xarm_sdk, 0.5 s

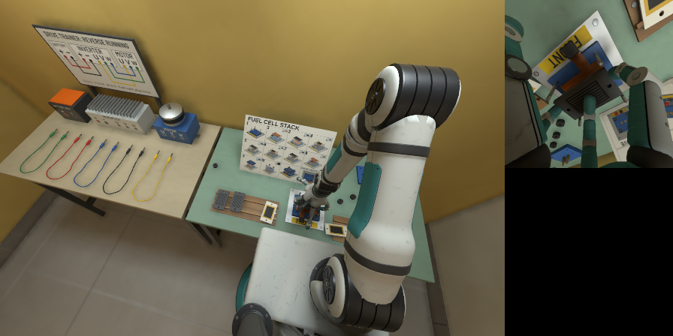R 409 35 83, 9 1 -100, 100 1 9, 147, tips 0 -119 127, 55 -16 148, 69 95 129, 6 -7 134, -56 -16 147. Base. Camera 8 204 963, 50 13 -86, 25 -97 0
arm.set_servo_cartesian([408.8, 35.0, 82.9, 174.8, -0.3, 90.3])
arm.set_gripper_position(793)
arm.move_thumb(0.0, -119.0, 127.1)
arm.move_index(55.4, -16.3, 147.6)
arm.move_middle(68.9, 94.7, 129.5)
arm.move_ring(6.2, -6.5, 133.5)
arm.move_little(-55.8, -16.4, 147.4)
base.move(0.0, 0.0, 0.0)

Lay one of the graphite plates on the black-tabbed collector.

arm.set_servo_cartesian([408.7, 35.5, 78.6, 174.8, -0.2, 90.3])
arm.set_gripper_position(792)
arm.move_thumb(0.0, -118.7, 127.9)
arm.move_index(43.6, -14.5, 146.6)
arm.move_middle(69.0, 95.0, 129.2)
arm.move_ring(6.6, -6.8, 134.1)
arm.move_little(-43.3, -14.6, 146.5)
